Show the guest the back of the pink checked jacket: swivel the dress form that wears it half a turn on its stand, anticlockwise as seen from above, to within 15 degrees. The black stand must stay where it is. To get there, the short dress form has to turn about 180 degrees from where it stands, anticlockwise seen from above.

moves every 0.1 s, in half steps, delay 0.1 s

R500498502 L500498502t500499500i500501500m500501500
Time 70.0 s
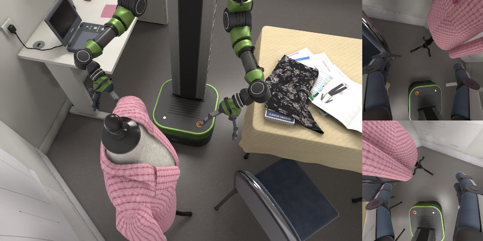C560 R420743407508585448407525526126t500425646i512574647m488574647e447684511 L541743379466583456407477530126t500575645i512426647m488426647e561684482

L502486498502502502500t500491500i500509500m500509500
L502464490506504506500t500488500i500512500m500512500
L507432480511506513500t500489500i500511500m500511500
L509404470517506519500t500489500i500511500m500511500
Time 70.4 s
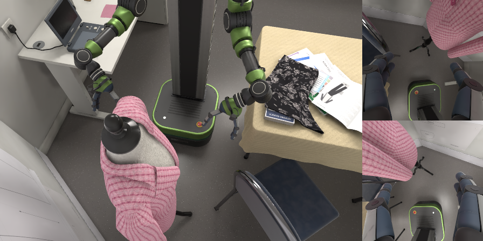C560 R420743407508585448407525526126t500425646i512574647m488574647e447684511 L542740378464583458408475531112t500565646i512436647m488436647e561683481

L512382465519506523500t500489500i500511500m500511500
L514372463517506523500t500489500i500511500m500511500
L510370464515506521500t500489500i500511500m500511500
L508368466511506519500t500489500i500511500m500511500
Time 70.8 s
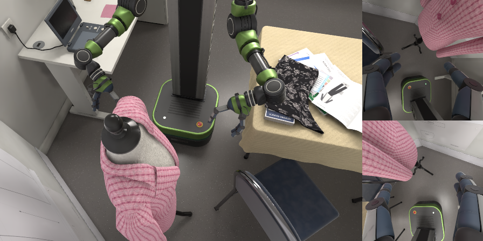C560 R420743407508585448407525526126t500425646i512574647m488574647e447684511 L543721373452582468413461530086t500552646i512449647m488449647e564682471

L502368466507504516500t500496500i500503500m500503500
L498368468505504514500t500487498i500510499m500510499
L488368469501504512500t500497500i500502500m500502500
L480368469498506510500t500487498i500511499m500511499
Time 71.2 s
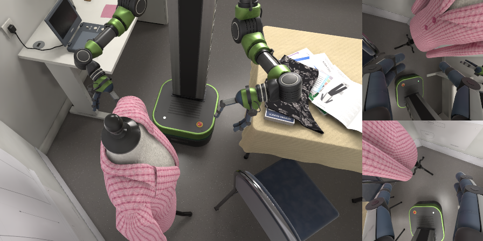C560 R420743407508585448407525526126t500425646i512574647m488574647e447684511 L543699367444578473418452530065t500541645i512459647m488459647e567678460

L467370470494506506500t500504500i500498500m500498500
L459374472490506502500
L449378475488508499500t500507501
L439380477484508497500i500498500m500498500
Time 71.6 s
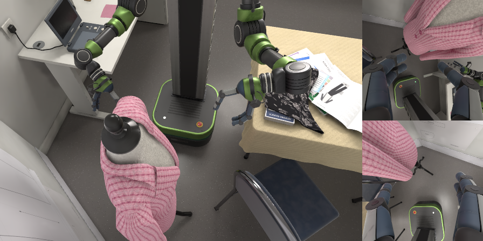C560 R420743407508585448407525526126t500425646i512574647m488574647e447684511 L538678361441576472420451535065t500542645i512459646m488459646e568674451

L429384478482510495500
L421390478480510491500
L415394480478510491500
L413396480477508489500
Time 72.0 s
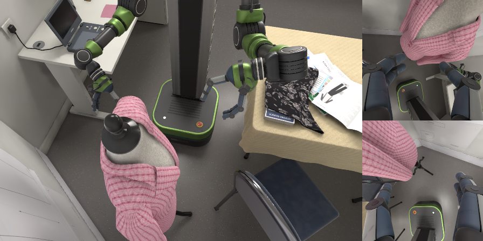C560 R420743407508585448407525526126t500425646i512574647m488574647e447684511 L526659357442575468421458544068t500543646i512458646m488458646e565669442

L411400480474508491500
L409400477474506491500
L407402477474506491500
L407402475476504491500
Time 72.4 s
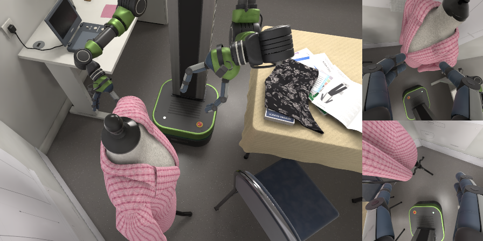C560 R420743407508585448407525526126t500425646i512574647m488574647e447684511 L511642353446574460420469552068t500543646i512458646m488458646e559663433

L405404475476504491500
L405406473476502491500
L405408469476502491500
L406410467474500491500
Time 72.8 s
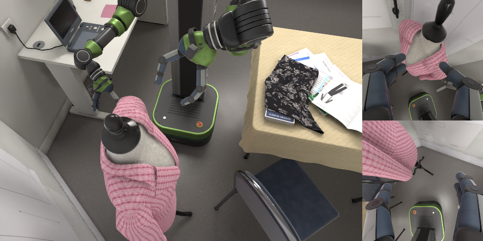C560 R420743407508585448407525526126t500425646i512574647m488574647e447684511 L495626347449571452420482557068t500543646i512458646m488458646e549654424

L410420465476500491500
L418434464479498489500
L434452467483498489500
L449466471486496491500
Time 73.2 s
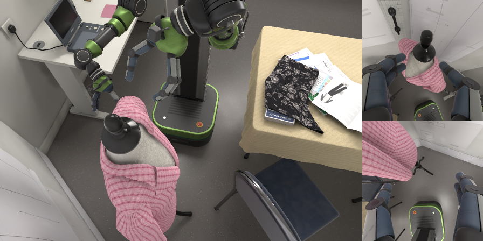C560 R420743407508585448407525526126t500425646i512574647m488574647e447684511 L480614341453567443419494559068t500543646i512458646m488458646e538643418

L469480480490498494500
hold
hold
hold
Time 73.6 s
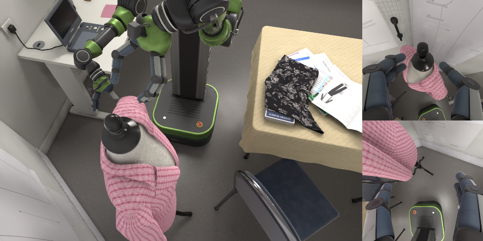C560 R420743407508585448407525526126t500425646i512574647m488574647e447684511 L475611337456566439419500558068t500543646i512458646m488458646e533638416

hold
hold
hold
L504498504
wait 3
L498504496500502500500t500495500i500505500m500505500
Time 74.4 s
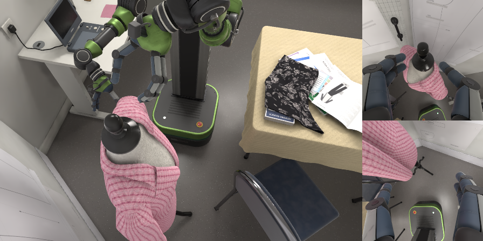C560 R420743407508585448407525526126t500425646i512574647m488574647e447684511 L475611337456566439419500558068t500543646i512458646m488458646e533638416

L493514486500506500500
L485526471500510500500t500499500i500501500m500501500
L480536461500514500500t500493499i500505500m500505500
L474542457500516502500t500499500i500501500m500501500
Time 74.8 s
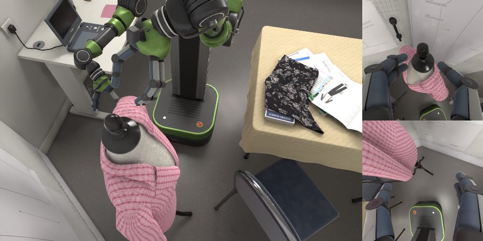C560 R420743407508585448407525526126t500425646i512574647m488574647e447684511 L474613335455566440420500560061t500540646i512462646m488462646e533637415

L472544457500516502500t500493499i500505499m500505499
L474540463498516502500t500502500i500499500m500499500
L476534469498514500500t500502500
L481526479498510500500
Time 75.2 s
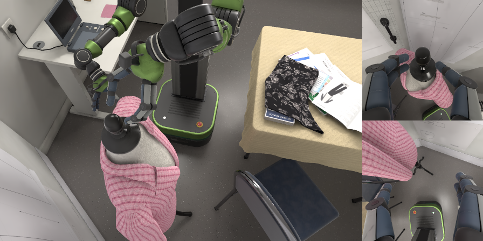C560 R420743407508585448407525526126t500425646i512574647m488574647e447684511 L469620327449566445426500568053t500535645i512465646m488465646e533634413

L487518485500508500500
L492510494
hold
hold
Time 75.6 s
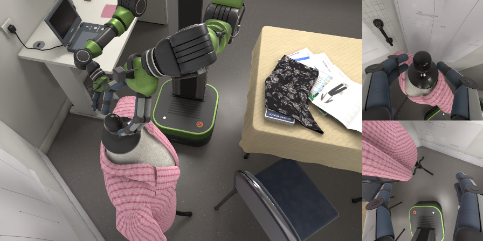C560 R420743407508585448407525526126t500425646i512574647m488574647e448684511 L466624324446566447430500571058t500538645i512463646m488463646e532631412

L502498502
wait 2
Lt500492500i500508500m500508500
Lt500488500i500512500m500512500
Lt500488500i500512500m500512500
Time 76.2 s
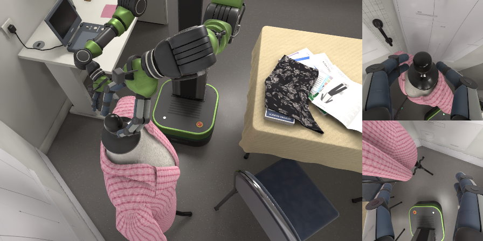C560 R420743407508585448407525526126t500425646i512574647m488574647e448684511 L466624324446566448430500572051t500534645i512466647m488466647e532631412

Lt500498500i500502500m500502500
Lt500490497i500507498m500507498
Lt500481493i500514496m500513496
Lt500474490i500520494m500519494
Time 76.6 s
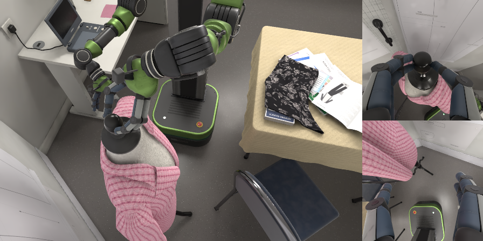C560 R420743407508585448407525526126t500425646i512574647m488574647e447684511 L465624324446566448430500572035t500526645i512474646m488475646e532631412

Lt500476491i500519494
L504498502498496500500t500475490i500521493m500518494
L504498504500488500500
L504498504500476500500
L504498506500466500500t500476491
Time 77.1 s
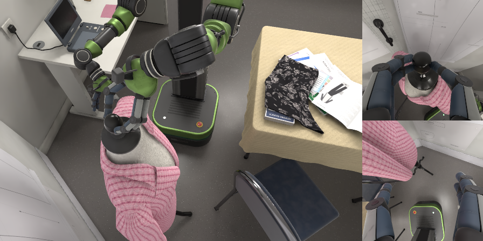C560 R420743407508585448407525526126t500425646i512574647m488574647e447684511 L465624324447566446429500570032t500525644i512475646m488476646e532632412

L506498506500458500500
L506498506500452502500
L506498506500450502500
L504498508498450502500
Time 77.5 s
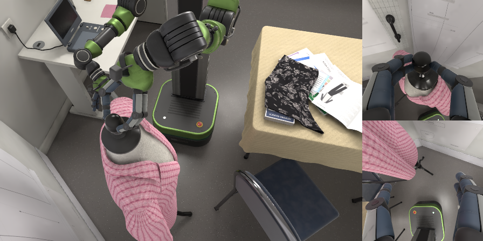C560 R420743407508585448407525526126t500425646i512574647m488574647e447684511 L465624324460566437416500554032t500525644i512475646m488476646e529637416

L504498508500450500500
L504498508500450500500
L504498508500450500500
L504498508498450502500
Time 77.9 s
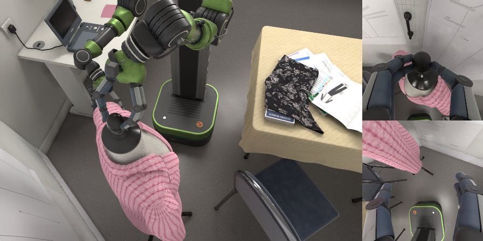C560 R420743407508585448407525526126t500425646i512574647m488574647e447684511 L466624325479566428404500529032t500524644i512475646m488476646e525641421

L504498508498450502500
L504498508500450500500
L504498508500450500500
L502498508500450500500
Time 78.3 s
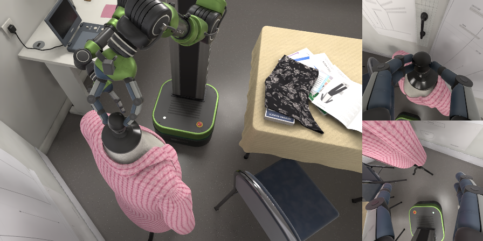C560 R420743407508585448407525526126t500425646i512574647m488574647e448684511 L466624325499566425400500501032t500525644i512475646m488476646e519642425

L502498508500450500500
R504498502 L502498508500450500500
L502498508500450500500
L502498508498450500500
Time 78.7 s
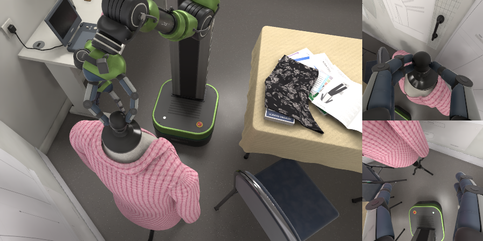C560 R420743407508585448407525526126t500425646i512574647m488574647e448684511 L466624326520566428404500474032t500525644i512475646m488476646e512640427

L500498506498450500500
L500498506498450500500
L500498506500450502500
L500498506500450502500
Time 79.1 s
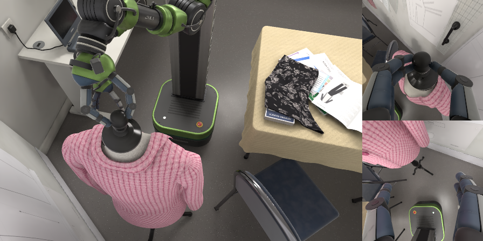C560 R420743407508585448407525526126t500425646i512574647m488574647e448684511 L466624326539566435415500448032t500525644i512475646m488476646e506634428

L500498506500454500500
L500498506500460500500
L502498506500472500500
hold
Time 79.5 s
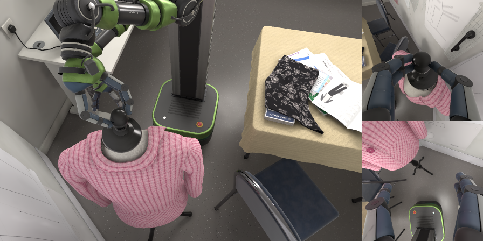C560 R420743407508585448407525526126t500425646i512574647m488574647e448684511 L465624327554566448431500428032t500524644i512475646m488476646e500624427

hold
hold
hold
hold
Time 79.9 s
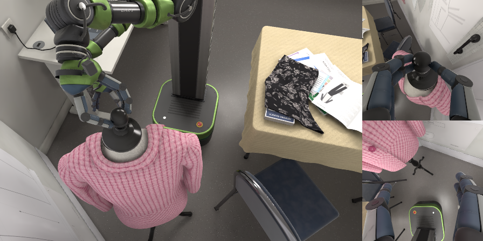C560 R420743407508585448407525526126t500425646i512574647m488574647e448684511 L465624327557566451435500424032t500525644i512475646m488476646e499621427

L504498506500504500500t500479493i500519494m500517495
L506498506500510500500t500490498i500509498m500508498
L506498508500520500500t500501500i500499500m500499500
L506498506500526500500t500501500i500498500m500498500
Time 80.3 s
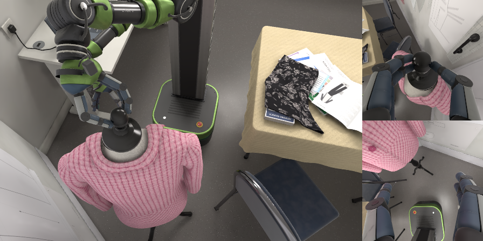C560 R420743407508585448407525526126t500425646i512574647m488574647e448684511 L465624327556566450434500425033t500525644i512474646m488476646e499623427

L508498506500536500500t500502499i500497500m500497500
L510498504500542500500t500503499i500496500m500496500
L510500502500548500500t500508500i500492500m500491500
L510500502500550500500t500508501
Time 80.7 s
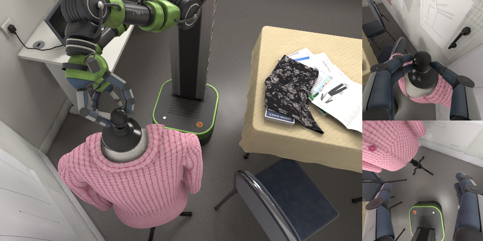C560 R420743407508585448407525526126t500425646i512574647m488574647e448684511 L466624328546566440421500439039t500529644i512471646m488473646e503631428

L510500502500550500500
L510498502500550500500m500497501
L508498502500550500500
L508498502500550502500
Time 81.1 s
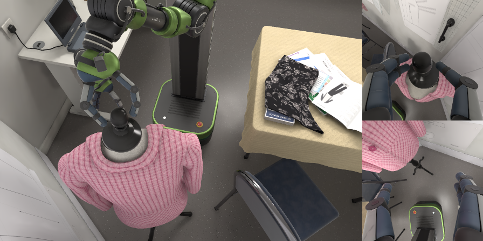C560 R420743407508585448407525526126t500425646i512574647m488574647e447684511 L466624327528566430407500464054t500536645i512465646m488466646e510639429

L508500502500550502500
L510498502500550502500
L510498502500550500500
L510498500500550500500
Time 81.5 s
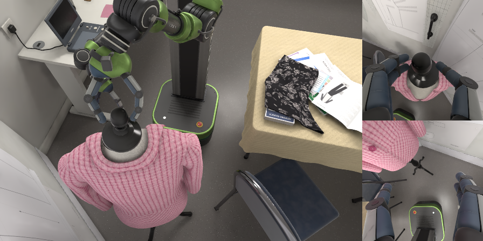C560 R420743407508585448407525526126t500425646i512574647m488574647e447684511 L466624327506565425400500492055t500536645i512465646m488465647e517643427

L508498500500550500500
L508500500500550500500
L508500500500550500500
L508498500500552500500
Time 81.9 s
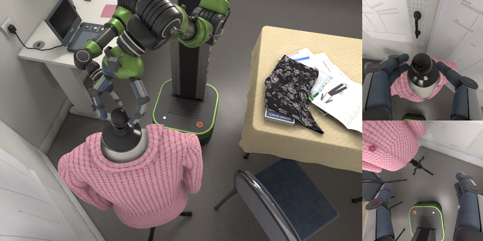C560 R420743407508585448407525526126t500425646i512574647m488574647e447684511 L467625327485565426402500521055t500536645i512465646m488465647e523644424

L508498500500552500500
L508498500500550500500
L508498500502542502500
L506498500502532502500
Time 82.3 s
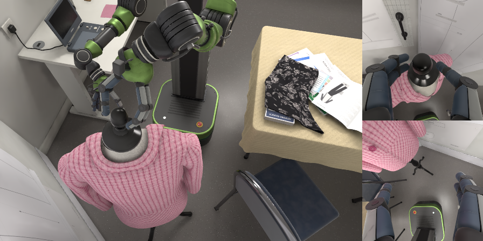C560 R420743407508585448407525526126t500425646i512574647m488574647e447684511 L467625327464565433412501548055t500536645i512465646m488465647e529641419

L504498502502520500500
L504500502500510500500
hold
hold
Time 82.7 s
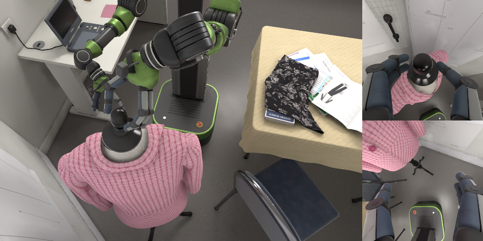C560 R420743407508585448407525526126t500425646i512574647m488574647e448684511 L468625327454566440421500561055t500536645i512465646m488465647e531638416

hold
Lt500496501i500504501m500504500
Lt500489501i500512501m500512500
Lt500488500i500512500m500512500
Lt500497499i500503499m500503499
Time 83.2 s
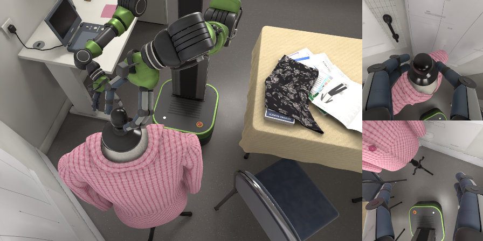C560 R420743407508585448407525526126t500425646i512574647m488574647e448684511 L468625327454565440421500561047t500532646i512468647m488469647e532638416

Lt500490497i500507498m500507498
Lt500481493i500514496m500513496
L504496502500498500500t500474490i500520494m500519494
L504496504500492500500
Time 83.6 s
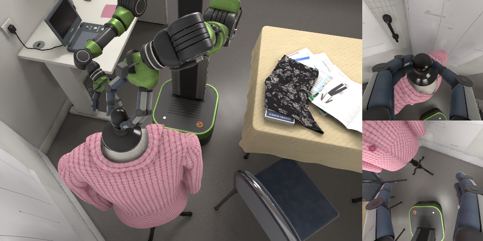C560 R420743407508585448407525526126t500425646i512574647m488574647e448684511 L467625327454565440421500561033t500526645i512475646m488476646e531638416

L502496506500484500500t500475490i500520494m500519494
L502496508500472500500
L500496510500462500500i500520493
L500496510500456500500m500520493
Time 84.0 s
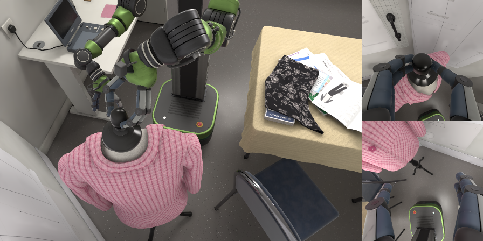C560 R420743407508585448407525526126t500425646i512574647m488574647e448684511 L467625327459566437416500555032t500525644i512476647m488476646e530640418

L500496510500452502500
L498496510500450502500
L498496510500450502500
L498496510500450502500
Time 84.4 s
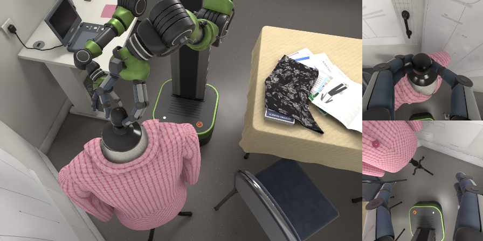C560 R420743407508585448407525526126t500425646i512574647m488574647e448684511 L467625328476566429405501532032t500524644i512476647m488476646e526643422

L498496510498450502500
L496496510498450502500
L496496508500450500500
L496496508500450500500
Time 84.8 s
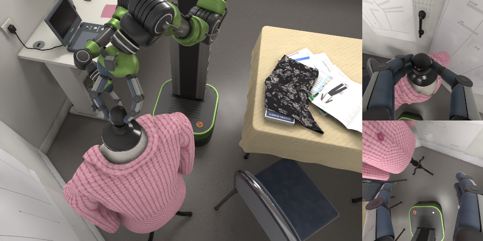C560 R420743407508585448407525526126t500425646i512574647m488574647e448684511 L466625328496565424400501505032t500524644i512476647m488476646e520644426

L496496508500450502500
L496496508498450502500
L496496506498450502500
L494496506498450500500
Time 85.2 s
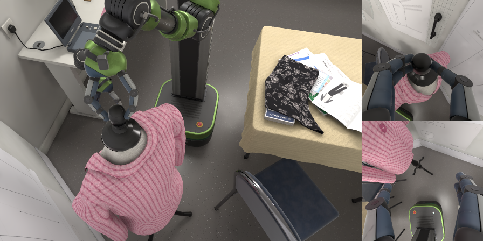C560 R420743407508585448407525526126t500425646i512574647m488574647e448684511 L465625329517566427402501478032t500524644i512476647m488476646e513642429

L494496506500450500500t500477492i500521492m500521492
L494496506500450502500
L494496504498450502500
L494496504498450502500
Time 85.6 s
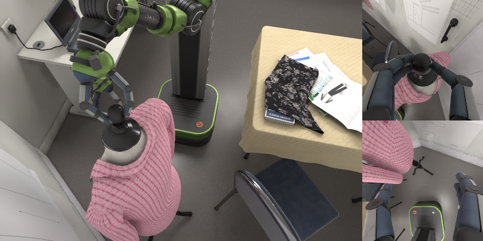C560 R420743407508585448407525526126t500425646i512574647m488574647e448684511 L464625329537566434412501452031t500524644i512476647m488476646e506636430

L494496504498452500500
L496496504500458500500
L498496504500468500500
L500496504498480502500
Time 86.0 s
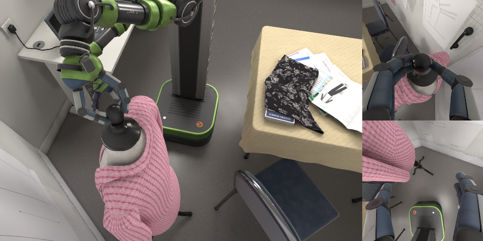C560 R420743407508585448407525526126t500425646i512574647m488574647e448684511 L463625329553565446428501431032t500524644i512476647m488476646e500626429

hold
hold
hold
L502496506500498500500
